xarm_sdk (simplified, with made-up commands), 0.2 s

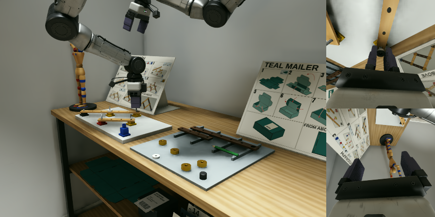R 494 237 396, 15 35 -93, -85 53 6, 94. L 390 233 71, 0 -1 -100, 99 -11 0, 20. Camera -702 146 336, 97 -3 -25, -3 -100 -1
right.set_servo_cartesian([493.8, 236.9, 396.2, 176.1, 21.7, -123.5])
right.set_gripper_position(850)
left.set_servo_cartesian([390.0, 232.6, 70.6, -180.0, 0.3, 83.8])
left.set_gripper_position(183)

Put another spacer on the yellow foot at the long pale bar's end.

right.set_servo_cartesian([493.7, 236.9, 396.2, 176.1, 21.7, -123.4])
left.set_servo_cartesian([390.0, 232.6, 60.5, -180.0, 0.3, 83.7])
left.set_gripper_position(0)
